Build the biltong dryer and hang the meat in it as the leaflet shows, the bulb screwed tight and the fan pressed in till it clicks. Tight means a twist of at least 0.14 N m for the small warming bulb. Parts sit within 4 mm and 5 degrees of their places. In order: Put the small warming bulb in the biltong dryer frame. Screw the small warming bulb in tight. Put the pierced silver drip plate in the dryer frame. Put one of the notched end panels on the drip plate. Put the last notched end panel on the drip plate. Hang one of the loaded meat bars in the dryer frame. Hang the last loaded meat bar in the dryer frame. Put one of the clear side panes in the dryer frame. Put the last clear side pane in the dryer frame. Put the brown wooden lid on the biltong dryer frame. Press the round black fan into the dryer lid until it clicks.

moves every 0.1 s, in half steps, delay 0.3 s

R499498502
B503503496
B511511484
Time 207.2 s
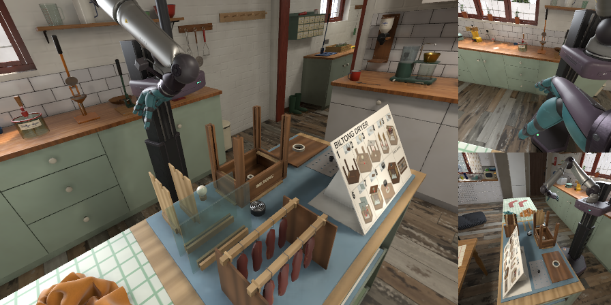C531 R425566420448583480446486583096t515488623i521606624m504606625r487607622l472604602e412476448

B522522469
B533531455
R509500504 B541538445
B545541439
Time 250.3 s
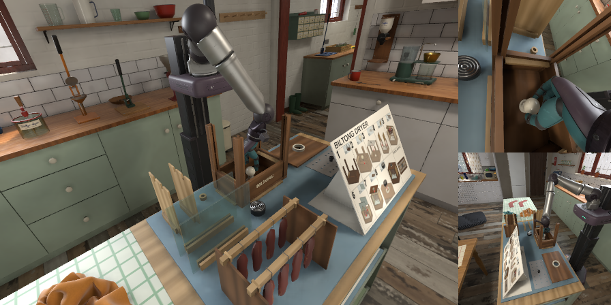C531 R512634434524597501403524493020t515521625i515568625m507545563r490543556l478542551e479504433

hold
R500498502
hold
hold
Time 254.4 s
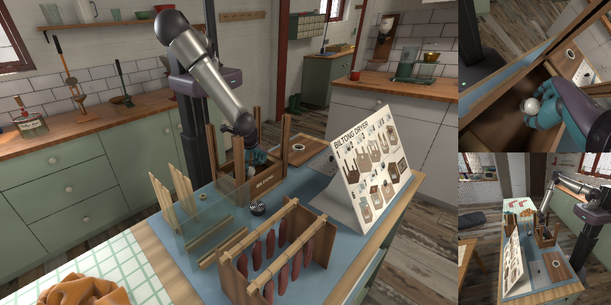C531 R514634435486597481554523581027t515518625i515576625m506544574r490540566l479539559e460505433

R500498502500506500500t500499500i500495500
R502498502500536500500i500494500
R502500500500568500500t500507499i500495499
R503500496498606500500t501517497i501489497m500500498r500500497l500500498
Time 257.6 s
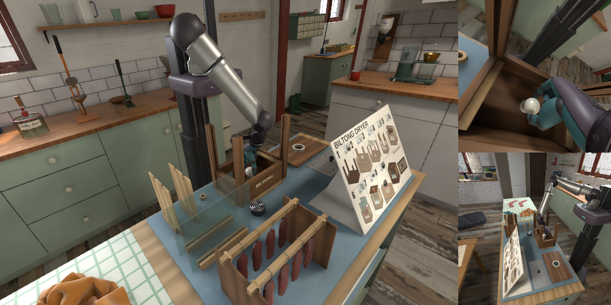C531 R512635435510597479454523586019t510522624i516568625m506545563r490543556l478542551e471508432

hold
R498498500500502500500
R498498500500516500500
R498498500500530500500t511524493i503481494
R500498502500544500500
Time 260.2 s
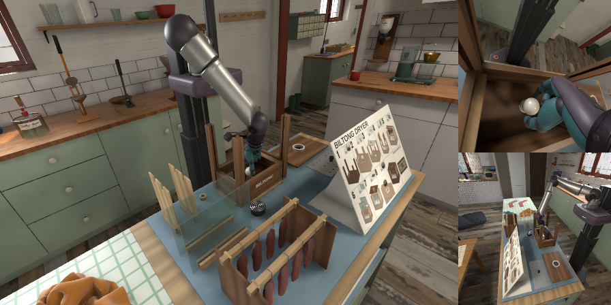C531 R513635435503597477483523596031t515515624i514578625m506544572r490541563l479539557e467509432

R500470502
R498452502
R498440502
R498440502
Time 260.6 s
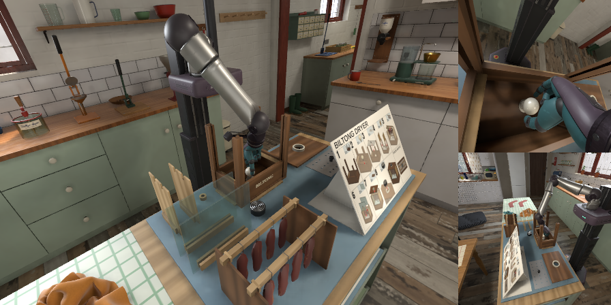C531 R513634435503597477483523596031t515515624i515578625m506544574r490541565l478539559e467508432

R500448502
R500466502
hold
hold
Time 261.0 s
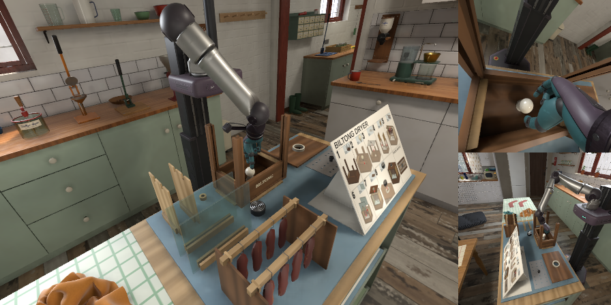C531 R513625435503597477483523596031t515515624i515578625m506544574r490540566l478539559e465502433

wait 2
Rt500499501i501501501m500500501
Rt500494502i502508502m499501512
Rt500484501i505515501m499509532
Rt500478499i506522499m499538547
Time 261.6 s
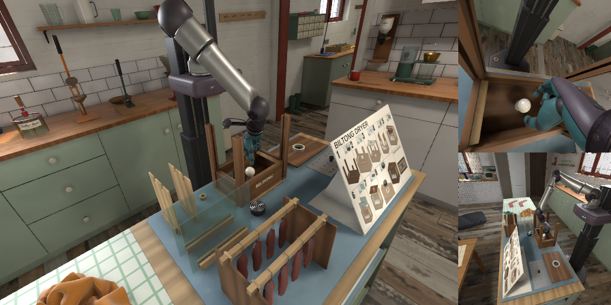C531 R513622435503597477483523596031t515515624i515578625m506544574r490540566l478539559e464499434

Rt500479497i506516498m500559538
Ri505512497m501546519
Rm501528502
Rm501512499
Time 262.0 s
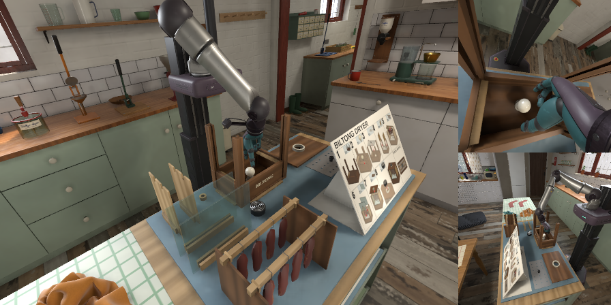C531 R513622435503597477483523596069t515497625i520598626m505563617r490540566l478539559e464499434

Ri500501500
hold
hold
hold
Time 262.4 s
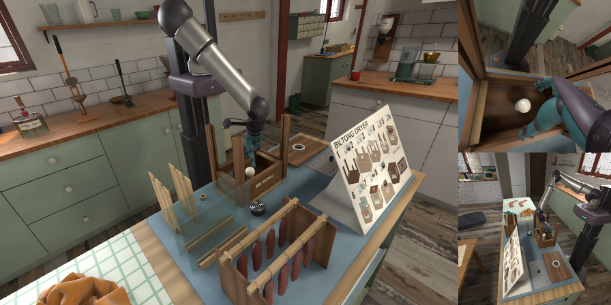C531 R513622435503597477483523596096t515488623i524606624m506605625r490540566l478539559e464499434

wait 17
R500484502500494500500t500517501i500484501m500488500
R500464502500486500500
R500434502500474502500t500515501i500487500m500488500
R501408504499464504500t500513500i500489500m500488500
R506388503499456506500t500513500i500487500m500488500
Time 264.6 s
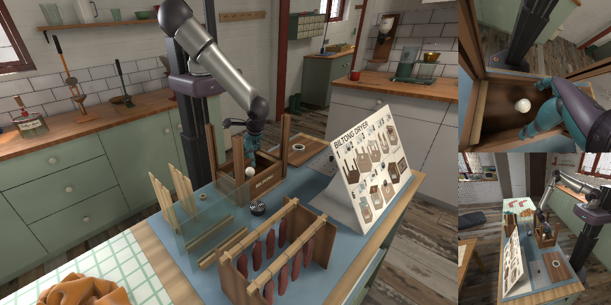C531 R513622435503597477483523596096t515488623i524605624m506606625r490540566l478539559e464499434

R507378505499452506500t500506500m500488500
R513372506499448506500t500504500i500495500m500494500
R517372507499448506500t500502500m500495500
R523372508499448508500i500498500m500498500
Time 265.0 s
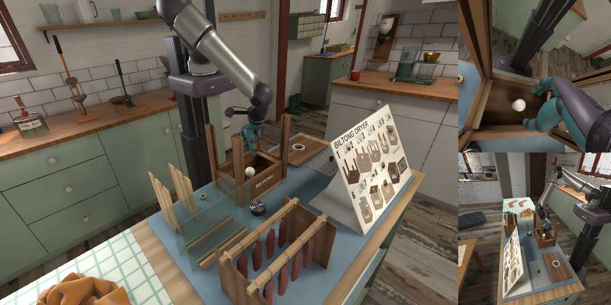C531 R513610435506597478467523591059t515511624i524583625m506587625r490540566l478539559e464491438

R529374511499448508500t501515498i499491499m500492498r500500498l500500498
R534376512499448508500t501505500i500497500m500497500r499500500l501500500
R542378515499448508500t500498500i500502500m500499500
R550382517499448508500r500500501l500500501
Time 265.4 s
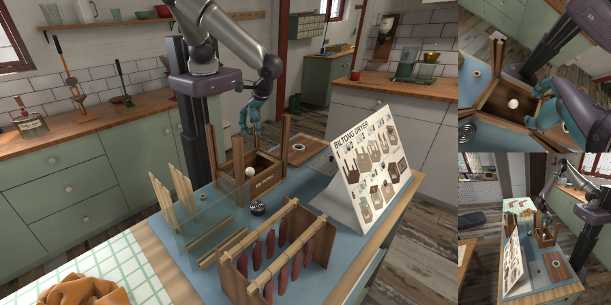C531 R516590436509597479442522578048t515515624i524577625m506580625r490540566l478539559e465478445

R557388520501448506500
R569394522501448506500
R577400525501448506500
R587410527499448506500
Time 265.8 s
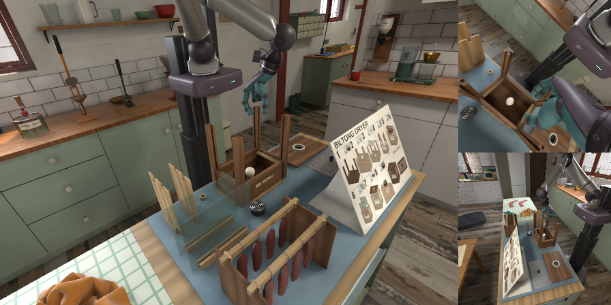C531 R522571438511598481422520559043t515518624i523576625m506577625r490540566l479539559e468469452

R594420531499448506500
R602434532499448506500
R610448535499448506500
R616464536499448506500
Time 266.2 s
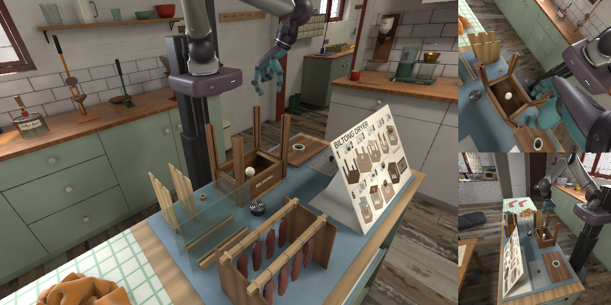C531 R534555441512598485408517534046t515516624i523577625m506577625r490540566l478539559e475465456

R617480537499450506500
R619498537497450506500e608528521
R617514537497448506500e609530527
R616530536497448506500e609526541
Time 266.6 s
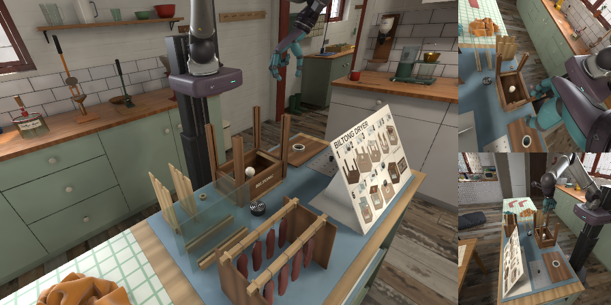C531 R551546446513598488401514507046t515516624i523577625m506577625r490540566l478539559e488466458

R610544535499448506500e603536538
R604560534499448504500
R596572531499448504500
R587584527499448504500
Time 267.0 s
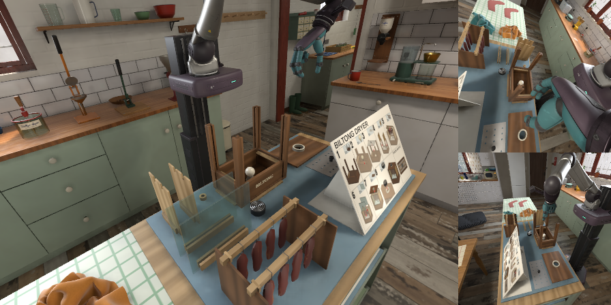C531 R567546451512599491402511483046t515516624i523577625m506577625r490540566l478539559e505471461

R579592524499448504500
R569602522499448504500
R562608519497448504500
R554614517497448504500
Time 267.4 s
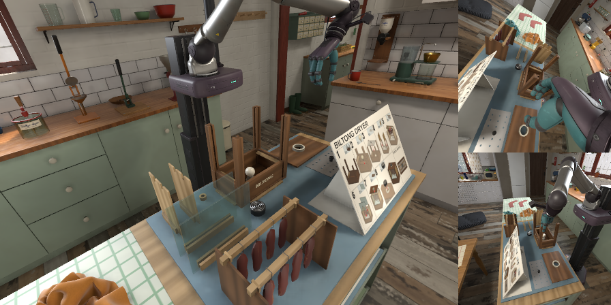C531 R586557457511599494412507453046t515516624i523577625m506577625r490540566l478539559e519479465

R546616514499448506500
R539620511499446506500
R533622510499446506500
R527624509499448504500
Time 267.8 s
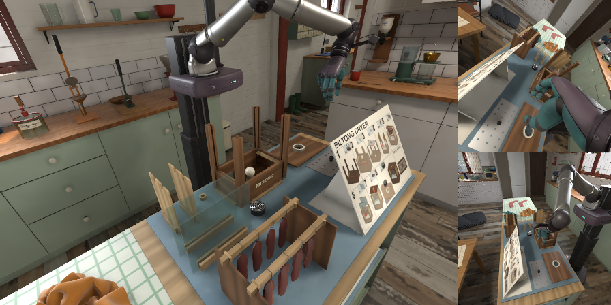C531 R597574461509600497428504430046t515516624i523577625m506577625r490540566l478539559e529489468

R521626508499448504500
R515626505499448504500
R513628504499448504500
R510628504499448504500
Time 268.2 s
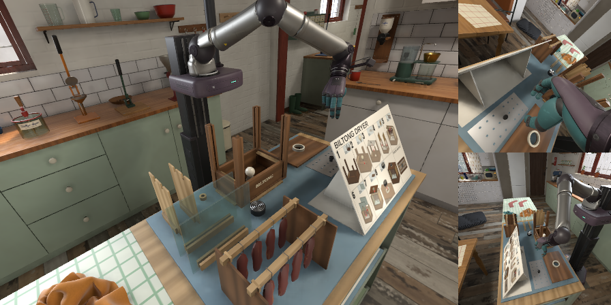C531 R603593463506600499451502413046t515516624i523577625m506577625r490540566l478539559e536499469

R508628503499448504500
R504624503499450504500
R500616500499452504500
R498596502499464504500
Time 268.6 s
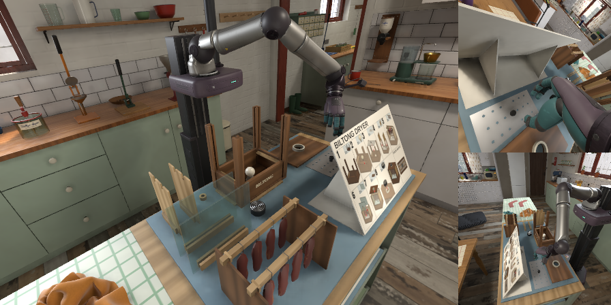C531 R606613463503600500477500403046t515516624i523577625m506577625r490540566l478539559e539509469

R498574502500476502500
R496544501
R496522499
hold
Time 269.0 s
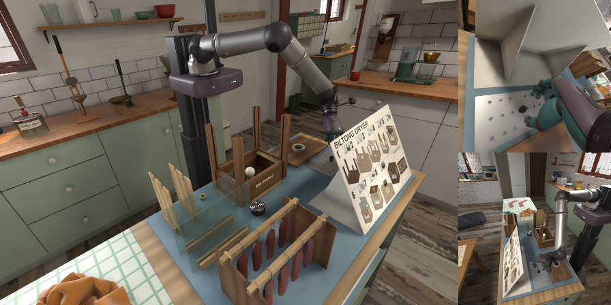C531 R607632464500600500503500400046t515516624i523577625m506577625r490540566l478539559e542520470

hold
hold
hold
hold
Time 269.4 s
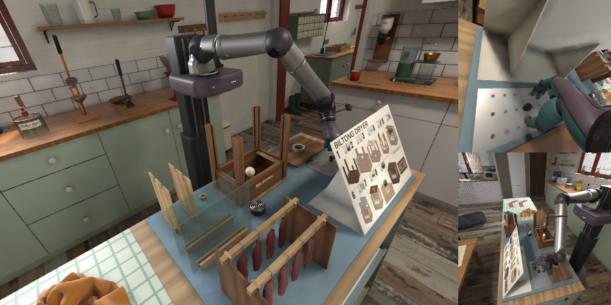C531 R607638464500600500508500400046t515516624i523577625m506577625r490540566l478539559e542523470

hold
R496498499
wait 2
R494508501t500506500i500495500m500496500
R494522501
R492532501m500496500
R494536501t500504500i500495500m500496500
R496530499t500503500m500496500
